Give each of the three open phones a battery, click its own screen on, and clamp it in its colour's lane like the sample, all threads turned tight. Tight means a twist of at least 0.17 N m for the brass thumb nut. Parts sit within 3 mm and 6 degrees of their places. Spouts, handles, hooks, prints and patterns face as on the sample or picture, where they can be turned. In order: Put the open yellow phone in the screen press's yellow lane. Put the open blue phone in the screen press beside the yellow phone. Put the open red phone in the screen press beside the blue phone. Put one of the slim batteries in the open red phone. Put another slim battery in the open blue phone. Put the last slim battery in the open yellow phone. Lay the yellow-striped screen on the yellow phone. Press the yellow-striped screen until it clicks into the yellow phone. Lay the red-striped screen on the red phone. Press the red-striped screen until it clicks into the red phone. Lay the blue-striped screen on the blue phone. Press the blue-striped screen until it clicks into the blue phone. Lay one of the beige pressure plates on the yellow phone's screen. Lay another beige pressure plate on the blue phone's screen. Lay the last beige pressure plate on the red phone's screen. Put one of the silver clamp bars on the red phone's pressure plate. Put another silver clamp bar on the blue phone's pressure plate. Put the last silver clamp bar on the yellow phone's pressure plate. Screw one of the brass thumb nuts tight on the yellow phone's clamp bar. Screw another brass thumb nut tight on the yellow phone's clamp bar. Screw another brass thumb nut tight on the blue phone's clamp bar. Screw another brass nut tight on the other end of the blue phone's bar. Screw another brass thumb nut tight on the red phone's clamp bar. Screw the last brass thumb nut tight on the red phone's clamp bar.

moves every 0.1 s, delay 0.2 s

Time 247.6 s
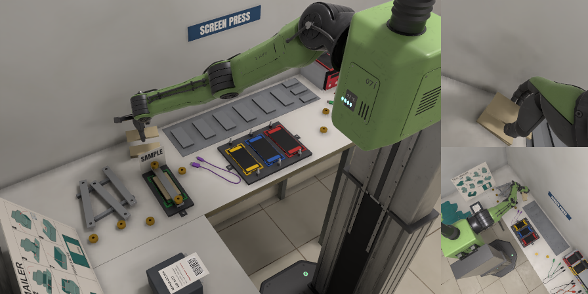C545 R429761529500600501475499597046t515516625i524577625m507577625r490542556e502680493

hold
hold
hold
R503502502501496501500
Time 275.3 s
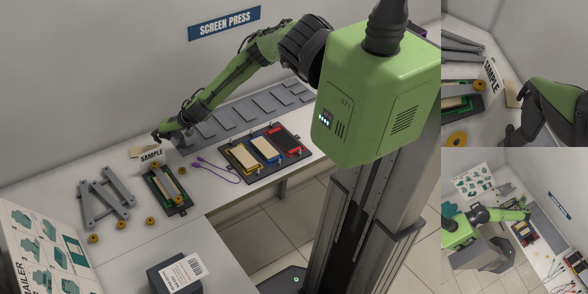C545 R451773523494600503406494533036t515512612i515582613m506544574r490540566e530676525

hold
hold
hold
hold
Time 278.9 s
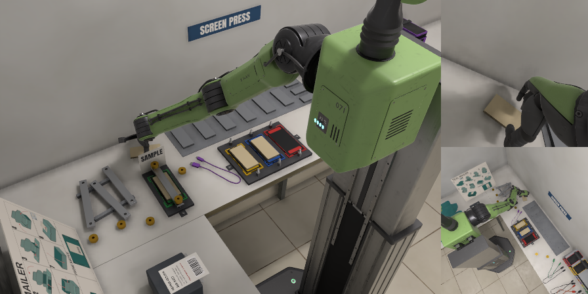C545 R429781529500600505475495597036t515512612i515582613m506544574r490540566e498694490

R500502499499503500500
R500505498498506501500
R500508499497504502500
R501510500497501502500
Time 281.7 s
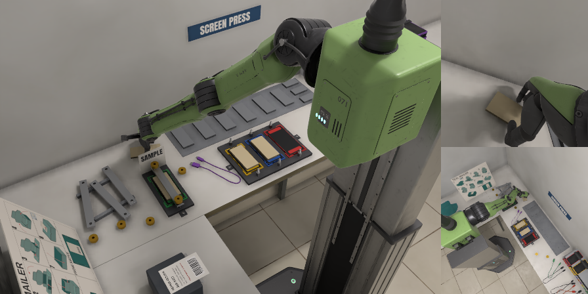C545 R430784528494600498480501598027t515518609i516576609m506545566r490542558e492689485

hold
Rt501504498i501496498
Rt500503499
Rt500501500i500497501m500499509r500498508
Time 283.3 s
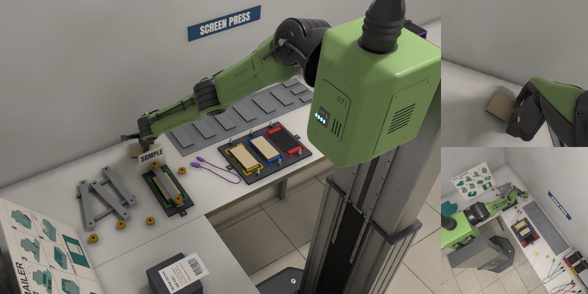C545 R430784529494600498480501598004t517531606i519557608m506543574r490540566e492689485

Rt500504500i500496500
Rt500501500i500502500
Rt500491500i498515499
R500499500t499483500i497522499
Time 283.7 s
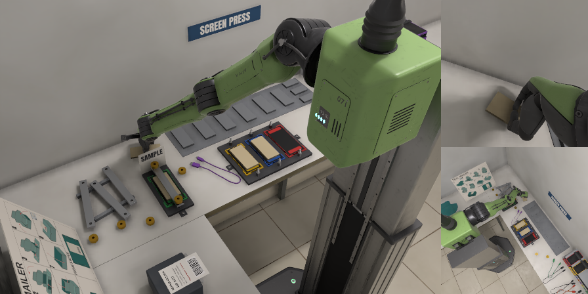C545 R430784529494600498480501598000t517536607i519552608m506543574r490540566e492689485

R500494500502500499500t497480505i496527507
R500488500504500499500t497483509i498517508
R501481499505500500500t497488508i499511508
R501476499506501501500i500504503
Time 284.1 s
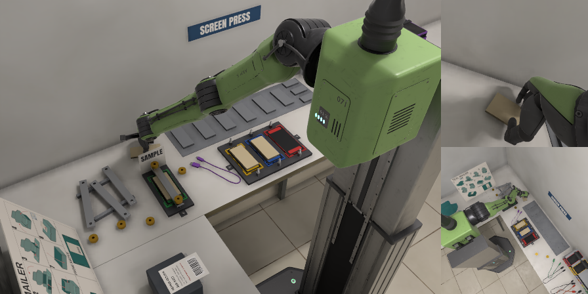C545 R429782529495600500480499598027t516519609i515577612m506544574r490540566e494690486

R501476498505501501500t500496502
R500479498504500501500
R500487499i500501500
R500495500501500500500t501500500
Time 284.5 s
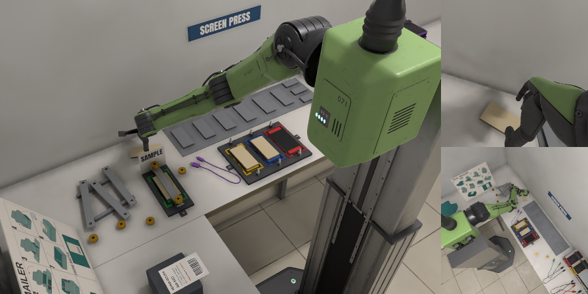C545 R430772529494599508481491598040t514509616i515584617m506544574r490540566e503691494

hold
hold
hold
R499503500499500499500t500501499i500498498
R499507500498500498500t500502499i500498500
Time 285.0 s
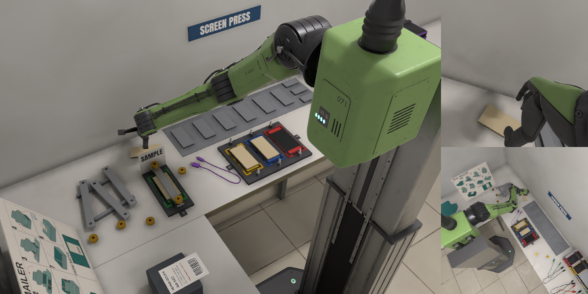C545 R430770529494599510481489598040t515509616i515585617m506544574r490540566e504691497

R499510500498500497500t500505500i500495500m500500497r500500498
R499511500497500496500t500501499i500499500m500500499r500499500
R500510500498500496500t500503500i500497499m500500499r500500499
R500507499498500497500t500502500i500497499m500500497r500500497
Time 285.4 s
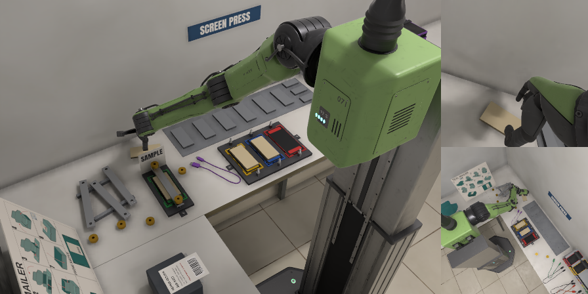C545 R429773529497600507481492598036t515512616i515582617m506544573r490540565e501691494

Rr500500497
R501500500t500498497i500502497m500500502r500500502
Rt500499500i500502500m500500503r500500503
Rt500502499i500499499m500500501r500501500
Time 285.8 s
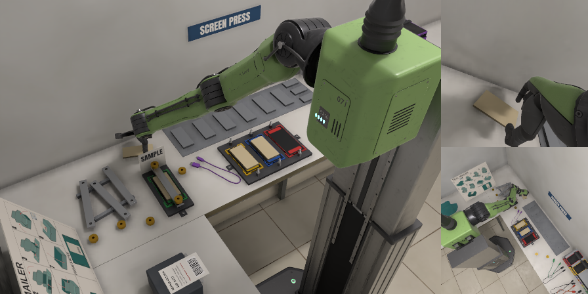C545 R429776528501600505481495598032t515514615i515578615m506544570r490540563e497690490

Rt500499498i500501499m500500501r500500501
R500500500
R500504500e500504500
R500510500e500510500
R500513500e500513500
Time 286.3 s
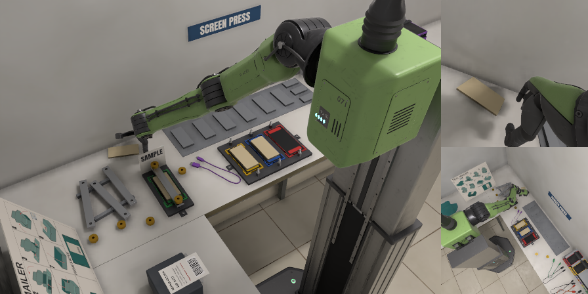C545 R430776528501600505481495598034t515513613i515580613m506543574r490540566e497690490

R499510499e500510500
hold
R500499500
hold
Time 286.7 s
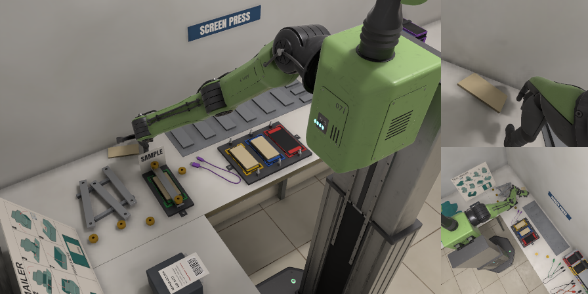C545 R430781528501600505481495598036t515512612i515581613m506543574r490540566e497695490

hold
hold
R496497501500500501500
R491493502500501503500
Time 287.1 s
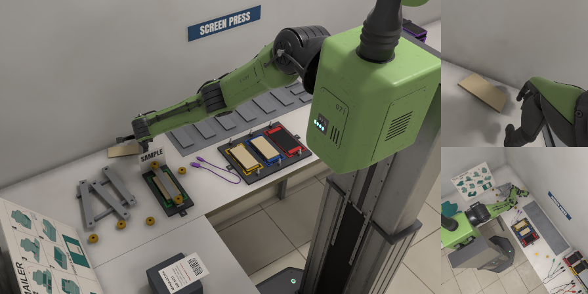C545 R430780528501600505481495598036t515512612i515581613m506543574r490540566e497695490

R485488503500501504500
R482486504500501505500
R484487504500501505500
R489491503500500503500
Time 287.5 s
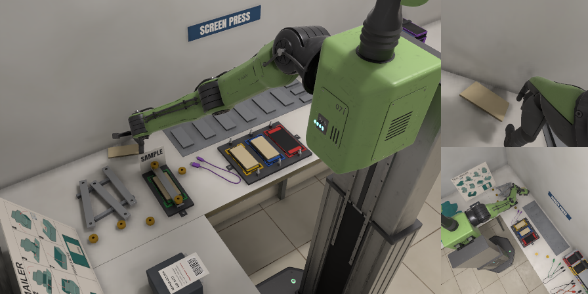C545 R426778529497600505482495598036t515512612i515581613m506543574r490540566e495694490

R494495502500500502500
R498498500
R500499499500500500500
hold
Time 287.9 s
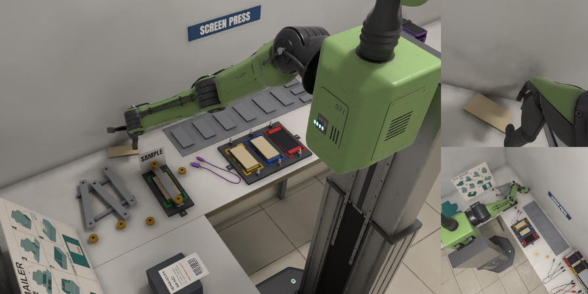C545 R420774531491600504483494598036t515512612i515581613m506543574r490540566e493691490

R500500500
R500505500e500505500
R500513500e500513500
R500519500e500519500
R500518500e500519500
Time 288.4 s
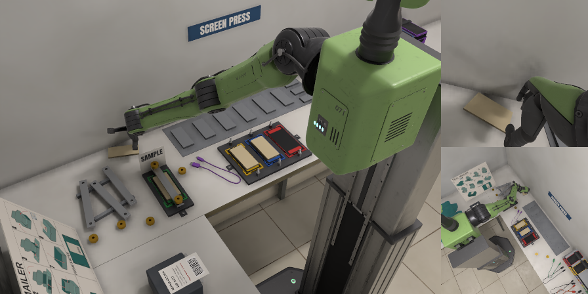C545 R420774531492600504483494598036t515512612i515581613m506543574r490540566e493692490

R500512499e500513500
hold
R500499500
hold
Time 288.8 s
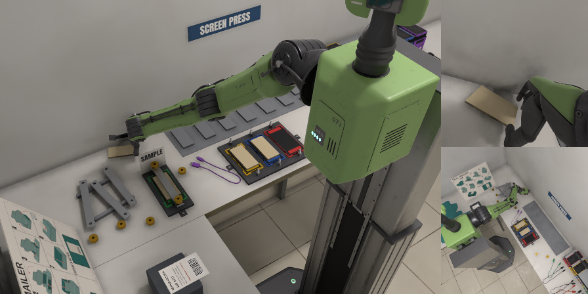C545 R420782531492600504483494598036t515512612i515581613m506543574r490540566e493699490

R500500500
hold
R500502500
R501504499499499500500
R501506499
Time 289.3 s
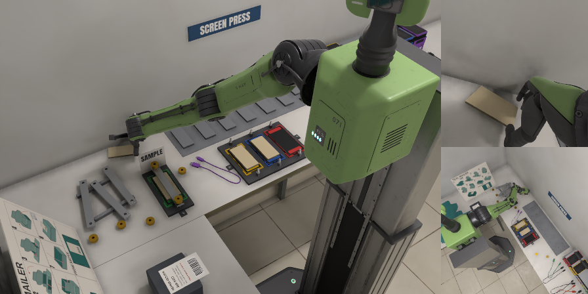C545 R420781531492600504483494598036t515512612i515581613m506543574r490540566e493699490

R500507500498500500500
R500507501498500500500
R500505500498500501500
R500503499
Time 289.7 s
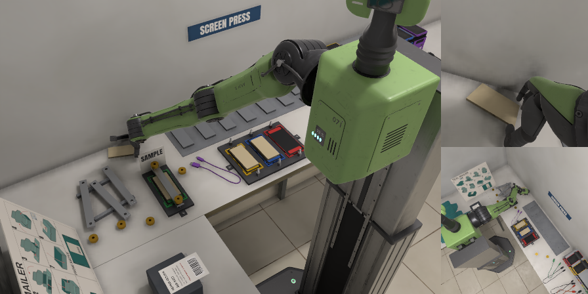C545 R420784531492600502482496598036t515512612i515581613m506543574r490540566e491699488

R500502500
R501502500t500501500i500499500
R501503500500500501500t500504500i500496499m500500498r500500498
Rt500505500m500500497r500500497
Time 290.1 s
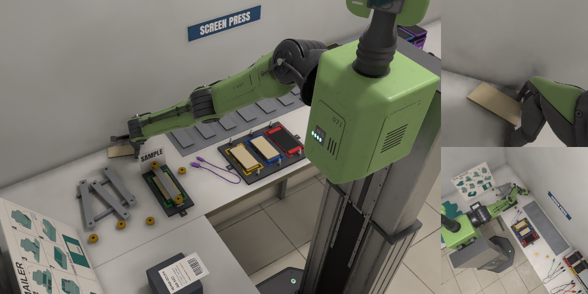C545 R420785531491600500482498598036t515512612i515581613m506543574r490540566e489698486

R501504501500500501500m500500497
R501504501500500501500t500504500m500500497r500500497
R502504501m500500497r500500497
Rt501503500i500499499m500500497
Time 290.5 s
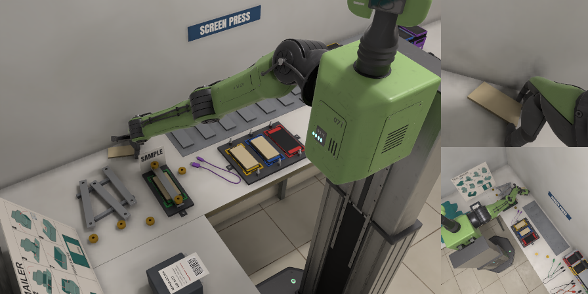C545 R420786530489599499481499598032t515514611i515578612m506543571r490540564e488698486

Rm500500497r500500497
Rm500500497r500501498
Rt501503500i500499499m500501498
Rr500501499
Rr500501499
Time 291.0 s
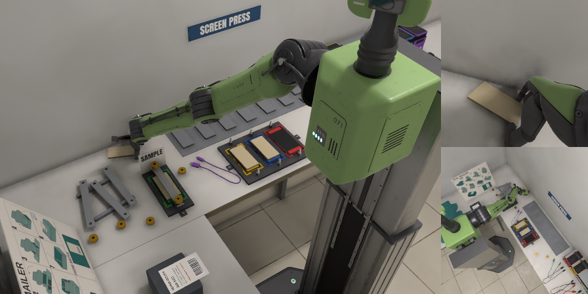C545 R420786530488599499482499598032t515514610i515578611m506544566r490541559e488698486

Rt500503500i500498499
R503502501501500499500
R504502501501500497500
R507502501501501495500t500503500
R511502500502502493500
R514501498502502492500i500498499
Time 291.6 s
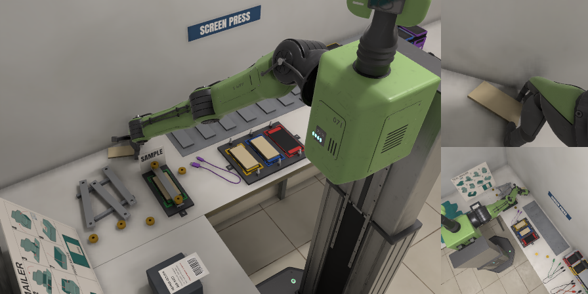C545 R420786530490600499481499598031t516515609i516577610m506544566r490542558e488698486

R515501497502501491500
R513501498502501492500
R511501498502501493500
R509501498501500495500
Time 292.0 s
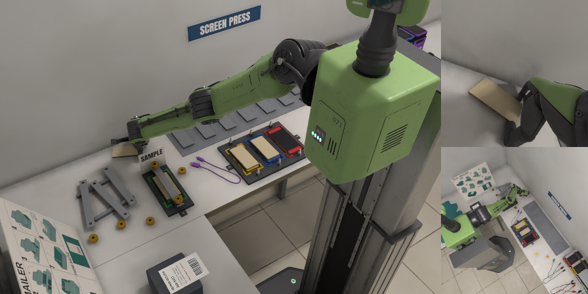C545 R425786530501600501484499599030t516516609i516578610m506544566r490542558e489698485

R507501499501500496500t499502500
R505500500t499501500i500499500
R502499500501500498500t500499501i500500501
R501496500500500498500t500498503i500502503
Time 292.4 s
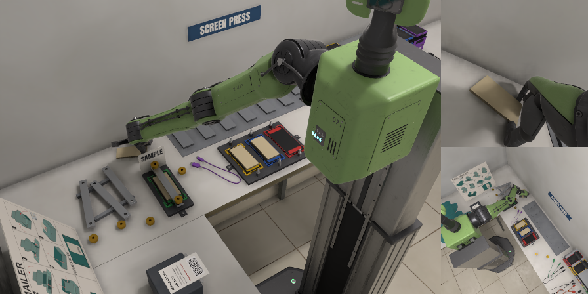C545 R428786529508600503484499599030t516516609i516578610m506544566r490542558e489699485

R499493500501501497500
R495490499
R489489497500500501500t500499501i500501501m500499503r500499503
R484491496499499505500t500499500m500499505r500499505
